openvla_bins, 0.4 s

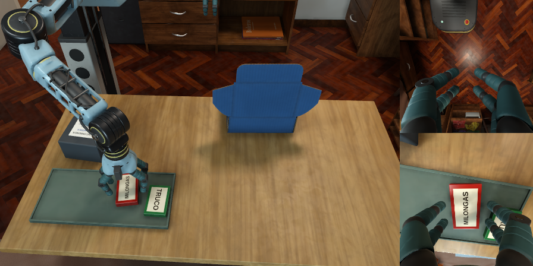R -195 137 926, 2 69 73, 99 -9 6, 71, tips 18 -44 131, 19 44 131, -19 44 131, -19 -44 131. L 43 -494 1393, 2 69 72, 6 -72 69, 26, tips 19 21 131, 19 -21 131, -19 -21 131, -19 21 131. Base. Camera 802, -2 -69 -73

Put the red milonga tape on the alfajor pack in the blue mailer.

128 133 133 128 128 128 164 128 128 128 128 128 128 128 128 128 128 128 128 128 128 128 128 128 128 60 128 128 128 128 128 128 128 128 128 128 128 128 128 128 128
